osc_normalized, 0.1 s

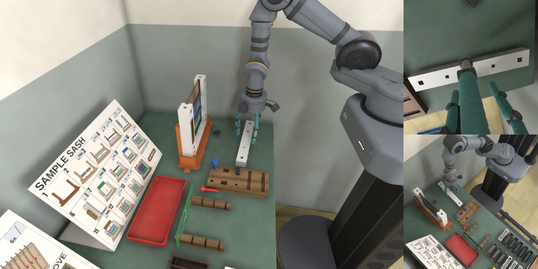R 417 -196 822, 0 0 -100, 38 -93 0, 79. Base. Camera 478 600 1468, 14 -76 -64, -99 -15 -3

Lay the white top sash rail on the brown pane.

[-0.002, 0.000, -0.063, 0.000, 0.000, 0.000, -0.23, 0.000, 0.000, 0.000]
